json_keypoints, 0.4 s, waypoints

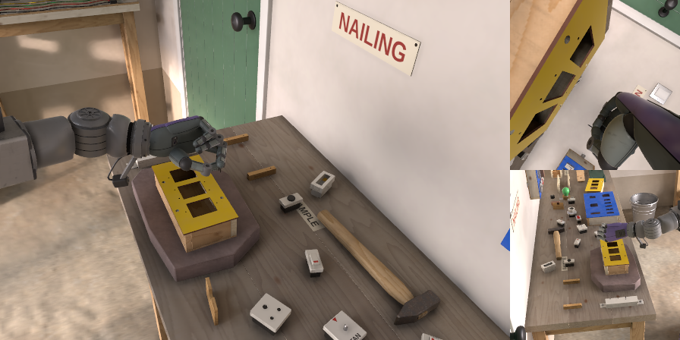R 762 39 163, 50 -84 -18, 85 52 -4, 0, tips 18 42 103, 20 51 102, 5 41 111, -9 29 71, -18 28 65. Base. Camera 545 -482 601, 37 70 -62, 89 -44 3
{"arm": {"points": [701.8, 139.9, 185.3, 753.7, 33.4, 163.7, 770.8, 43.8, 162.9], "thumb": [17.6, 42.0, 102.6], "index": [20.0, 51.3, 102.3], "middle": [5.2, 40.7, 111.5], "ring": [-8.6, 29.4, 71.4], "little": [-17.7, 28.3, 64.9]}, "base": [0.0, 0.0, 0.000]}

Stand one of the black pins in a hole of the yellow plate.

{"arm": {"points": [702.6, 139.8, 150.1, 754.2, 33.1, 128.7, 771.5, 43.6, 127.9], "thumb": [18.0, 44.9, 101.3], "index": [20.8, 47.5, 99.2], "middle": [4.7, 40.4, 111.7], "ring": [-8.4, 29.7, 69.4], "little": [-16.6, 28.8, 66.5]}, "base": [-0.1, 0.0, 0.000]}
